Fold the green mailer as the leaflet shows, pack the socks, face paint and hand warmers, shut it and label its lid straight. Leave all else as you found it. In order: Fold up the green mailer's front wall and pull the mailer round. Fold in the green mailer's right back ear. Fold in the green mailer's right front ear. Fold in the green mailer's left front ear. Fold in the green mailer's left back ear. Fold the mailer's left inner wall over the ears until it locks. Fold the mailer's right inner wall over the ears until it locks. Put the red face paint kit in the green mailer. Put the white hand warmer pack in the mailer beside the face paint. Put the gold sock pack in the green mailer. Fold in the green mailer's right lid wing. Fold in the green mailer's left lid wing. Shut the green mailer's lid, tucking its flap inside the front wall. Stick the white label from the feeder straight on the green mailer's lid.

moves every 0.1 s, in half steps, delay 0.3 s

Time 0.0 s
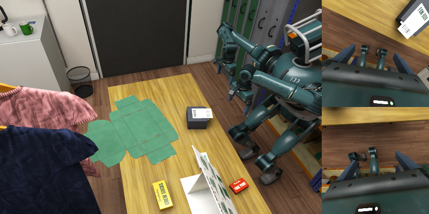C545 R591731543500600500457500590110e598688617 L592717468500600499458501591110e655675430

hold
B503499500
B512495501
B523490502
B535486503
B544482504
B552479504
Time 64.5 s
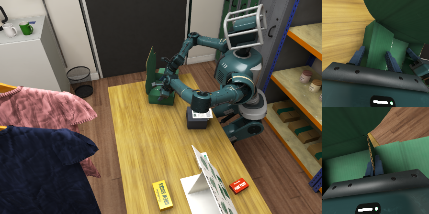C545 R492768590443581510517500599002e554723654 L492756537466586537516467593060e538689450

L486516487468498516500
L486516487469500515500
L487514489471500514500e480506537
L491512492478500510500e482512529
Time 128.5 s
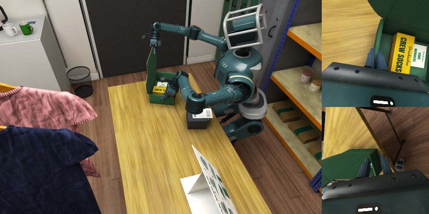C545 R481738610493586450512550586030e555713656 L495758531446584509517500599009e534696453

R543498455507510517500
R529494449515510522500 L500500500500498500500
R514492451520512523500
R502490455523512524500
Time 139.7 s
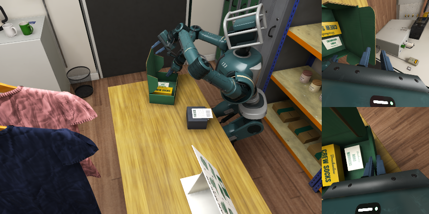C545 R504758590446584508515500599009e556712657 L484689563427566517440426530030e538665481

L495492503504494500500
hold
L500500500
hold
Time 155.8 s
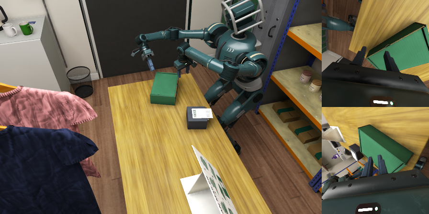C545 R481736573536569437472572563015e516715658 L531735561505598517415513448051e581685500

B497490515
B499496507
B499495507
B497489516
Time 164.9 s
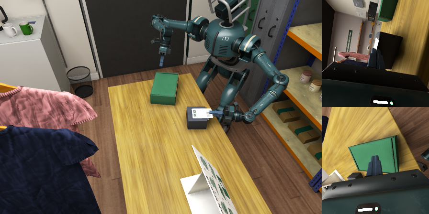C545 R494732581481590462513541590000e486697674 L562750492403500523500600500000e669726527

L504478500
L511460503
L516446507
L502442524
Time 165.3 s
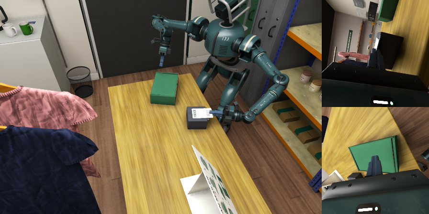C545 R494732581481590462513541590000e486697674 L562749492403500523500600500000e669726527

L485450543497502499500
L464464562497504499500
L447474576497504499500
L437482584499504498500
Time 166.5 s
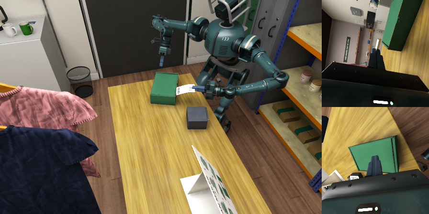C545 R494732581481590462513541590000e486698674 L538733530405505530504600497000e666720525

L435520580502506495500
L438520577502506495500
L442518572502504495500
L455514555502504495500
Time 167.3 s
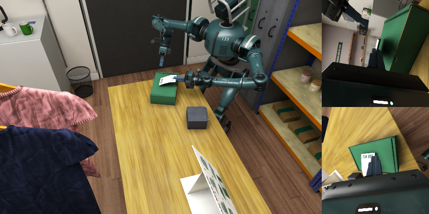C545 R494732581481590462513541590000e486698674 L513740562408513537513599498000e637722522

hold
hold
hold
L502500499
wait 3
R498510488503500498500 L499504503
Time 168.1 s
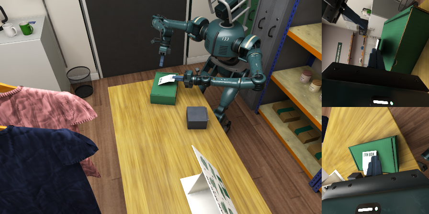C545 R494732581481590462513541590000e486698674 L513740563408513537513599498000e635722523

R497520474505498497500 L496508505
R493534456508496493500 L492514509500498500500
R492544445508496493500 L491520512
R493550447506496494500 L493526508500498500500
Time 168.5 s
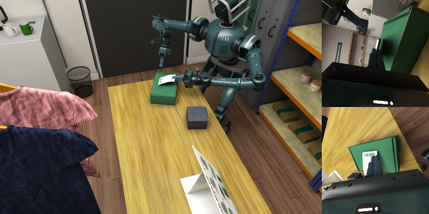C545 R494733579482591463513540591000e487698673 L513740564408513537513599498000e635722523

R495548459502498496500 L498528504
R495542475 L501522502
R497538486500500500500 L501516502
R499534494
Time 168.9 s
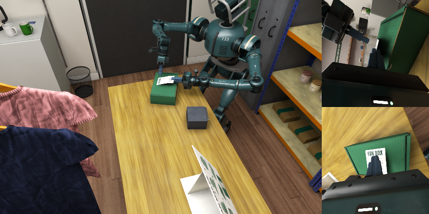C545 R492742569487594467512534593000e488701662 L511745565407513536513599498000e633727524

R501530497
R500520500e499500503 L500500500
R500514500e500498500
hold
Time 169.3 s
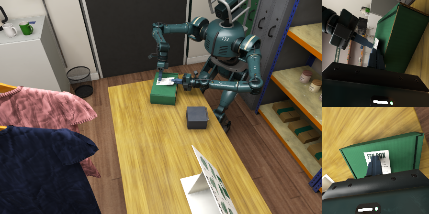C545 R492750566487594467512534593000e488705658 L511748565407513535513599498000e633730524

hold
R500512500 L500500500499500498522
hold
L500496500500500500500
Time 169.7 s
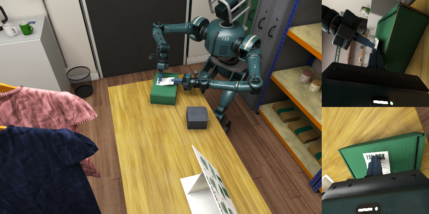C545 R492751566487593467512535593000e488705659 L511748566407513535513599498000e633730524

L502498499
L506502499
L512502498
L525498495
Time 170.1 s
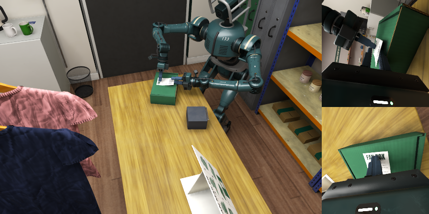C545 R492751566487593466512535593000e488705659 L511746566407513535513599497021e633729524

R498510501 L536498491
R498504501 L549490488
R498498501 L554478486499500498500
R502484499 L550468474499500494500
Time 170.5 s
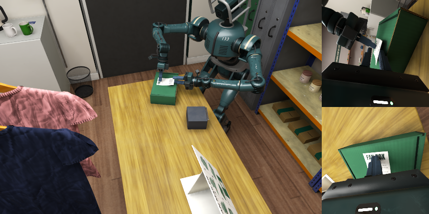C545 R492751566487593466512535593000e488705659 L515745565407514535514599498022e635728523

R506474499 L537462460498500488500
R520474498 L516460447496502481500
R532484496 L498460436496502477500
R536496495 L488462426496500472500
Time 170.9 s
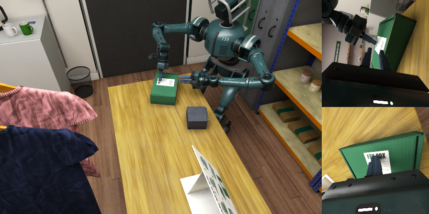C545 R492749566487594467512534593000e488705658 L525741561408517535517599497022e646721522

R536508495 L485460421494500469500
R526520497 L484458419494500469500e457396538
R511528499 L487460425495500471500e459430533
R502526499 L490472441496498477500e466462521
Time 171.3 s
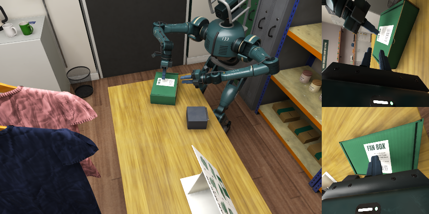C545 R499747565487594467512534593000e489703656 L525733547413534535534594494022e645695524

R500520500 L493482460496498484500e476484511
R500506500 L495490480498500492500e488498502
R500498500 L497496490
R504486500
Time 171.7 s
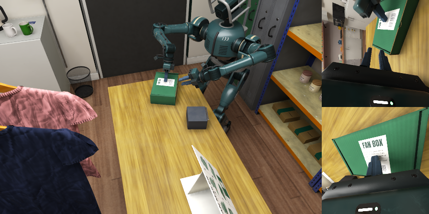C545 R501751565487594467512534593000e489705655 L523726533421551533551585491022e637679531

R508474498
R519472496 L501500502
R532480496
R541494495
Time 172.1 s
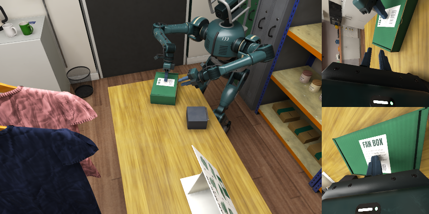C545 R502750565487594467512534593000e489704655 L522725531422553533553584491022e635679531

R538508494e507492484
R526520497
R512526498
R502526499
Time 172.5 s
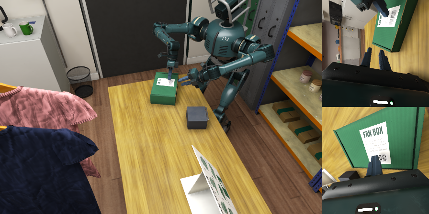C545 R509747564487594467512534593000e490702653 L522725531422553533553584491022e635679531

R500520500
R500506500
R500494500
R500480500
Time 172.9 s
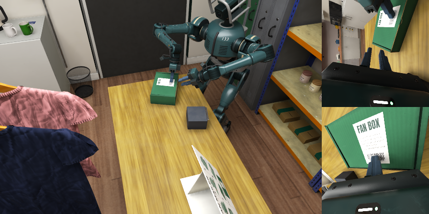C545 R511752563487594467512534593000e490703651 L522725531422553533553584491022e636679531

R500466500
R500468500
R500476500
R500488500
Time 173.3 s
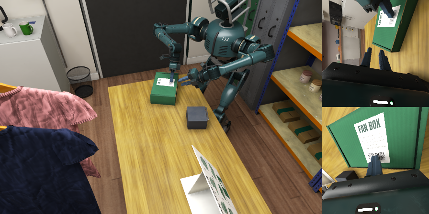C545 R511749563487594467512534593000e490703651 L522725531422553533553584491022e636679531

R500494500
hold
hold
R500490509501500502540 L500500500499500498538
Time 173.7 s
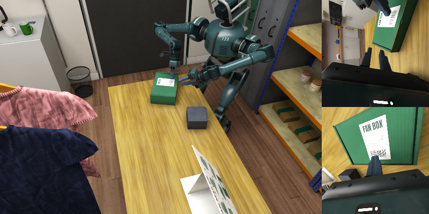C545 R511745563487594467512534593000e491701651 L522725531422553533553584491022e636679531

R503478521499502503540
R506458538500502504540 L500498500500500500500
R507444553501502506540 L500500500
R508434558502502508539e499456542
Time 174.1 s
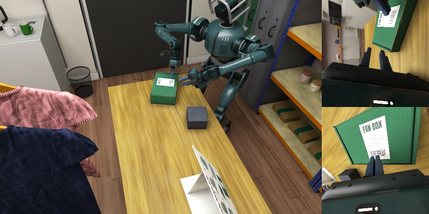C545 R511743565486594468512534593007e491700652 L522725531422554533554584490029e635679531

R508436555502504508500e501458538
R507452544501504506500
R503470530
R501486513501500502500
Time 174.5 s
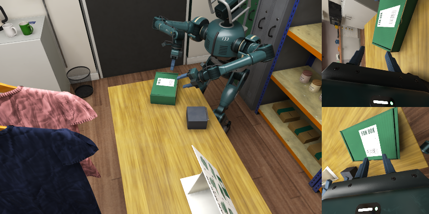C545 R512731575481593468512534593043e490694659 L522725531422553533554584490060e635679531

hold
R502500499
hold
hold
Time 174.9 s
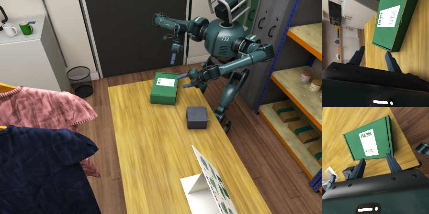C545 R513725581478592469512535593060e490690663 L522725531422553533554584490060e635679531

hold
hold
hold
hold
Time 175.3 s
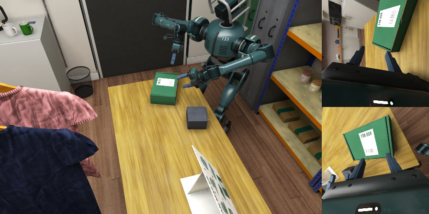C545 R513725581478592469512534593060e490690663 L522725531422553533554584491060e635679531

hold
hold
hold
hold
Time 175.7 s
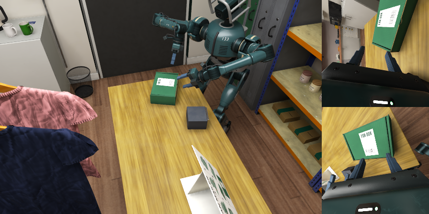C545 R513725581478592469512534593060e490690663 L522725531422553533554584490060e635679531

done
